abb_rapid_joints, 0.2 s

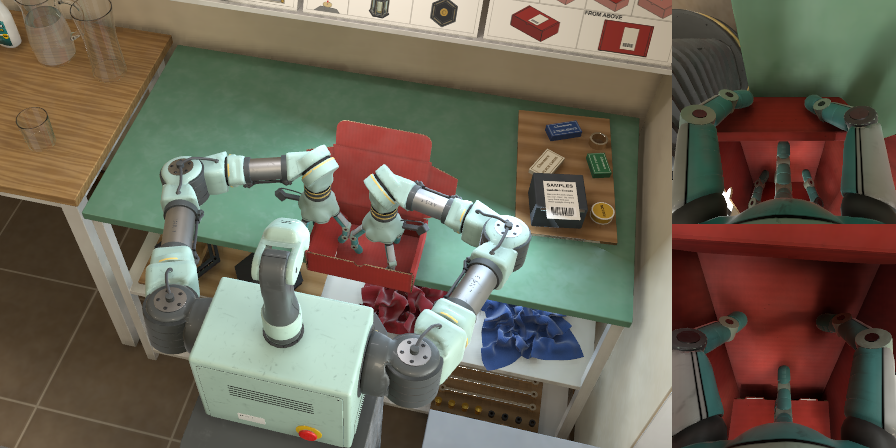R joints 82 24 -89 99 -131 107 69, 484 -76 16, 0 1 -100, -88 47 1, 87, tips 0 -54 146, 42 24 145, -45 26 145. L joints 82 23 -84 99 -135 114 66, 487 73 42, 0 0 -100, 88 48 0, 73, tips 0 36 147, 41 -24 146, -44 -26 147. Torso joints 267. Base. Camera -618 -270 1553, 59 16 -79, 25 -97 -1
T_ROB_R: MoveAbsJ [82.1,24.2,-89.4,99.1,-131.2,106.8,69.3], vmax, fine, tool0;
T_ROB_R: g_MoveTo 86.9;
T_ROB_R: Set_thumb [0.0,-53.8,145.8];
T_ROB_R: Set_index [42.1,24.0,145.1];
T_ROB_R: Set_middle [-45.1,26.0,145.5];
T_ROB_L: MoveAbsJ [81.9,23.3,-84.4,99.0,-135.0,114.3,66.0], vmax, fine, tool0;
T_ROB_L: g_MoveTo 73.1;
T_ROB_L: Set_thumb [0.0,35.5,147.1];
T_ROB_L: Set_index [40.9,-23.5,146.4];
T_ROB_L: Set_middle [-43.9,-25.9,146.5];
Set_torso [266.9];
Set_base [0.0,0.0,0.0];

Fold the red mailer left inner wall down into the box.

T_ROB_R: MoveAbsJ [80.6,24.3,-89.9,98.8,-131.8,105.7,69.4], vmax, fine, tool0;
T_ROB_R: g_MoveTo 97.5;
T_ROB_R: Set_thumb [0.0,-56.8,146.2];
T_ROB_R: Set_index [49.4,28.3,146.5];
T_ROB_R: Set_middle [-48.7,28.2,146.2];
T_ROB_L: MoveAbsJ [81.5,23.4,-84.6,98.7,-135.2,113.8,65.8], vmax, fine, tool0;
T_ROB_L: g_MoveTo 55.0;
T_ROB_L: Set_thumb [0.0,31.0,145.4];
T_ROB_L: Set_index [30.5,-18.1,145.7];
T_ROB_L: Set_middle [-33.3,-19.3,145.5];
Set_base [-0.1,0.1,0.0];
